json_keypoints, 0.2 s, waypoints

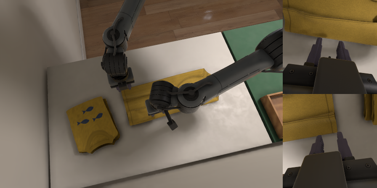R 441 -69 76, 0 0 -100, 89 -46 0, 34. L 411 111 81, 0 0 -100, -89 46 0, 37. Base. Camera 554 201 764, -20 -27 -94, -74 67 -3
{"right": {"points": [441.5, -69.0, 196.4, 417.5, -56.6, 76.4, 465.3, -81.7, 76.4]}, "left": {"points": [410.1, 110.6, 201.5, 385.4, 123.7, 81.4, 435.7, 97.6, 81.6]}, "base": [0.0, 0.0, 0.000]}

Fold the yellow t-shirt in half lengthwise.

{"right": {"points": [439.7, -70.0, 187.4, 414.4, -56.8, 67.4, 464.9, -83.5, 67.4]}, "left": {"points": [433.7, 97.7, 200.5, 409.1, 110.8, 80.4, 459.4, 84.8, 80.6]}}
